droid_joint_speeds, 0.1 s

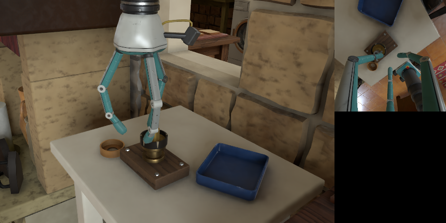R joints 134 37 -127 134 103 -62 -111, 463 -112 870, 0 0 -100, -97 -26 0, 49, tips 0 -31 199, 27 15 200, -27 15 200. Torso joints 258. Base. Camera 161 -511 1130, 62 67 -41, 75 -66 4

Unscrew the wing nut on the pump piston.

[-0.12, -0.07, 0.09, -0.34, 0.18, -0.11, -0.36, 0.72, 0.000, 0.000, 0.000, 0.000, 0.000, 0.000, 0.000, 0.000, 0.000, 0.000, 0.000, 0.000, 0.00]
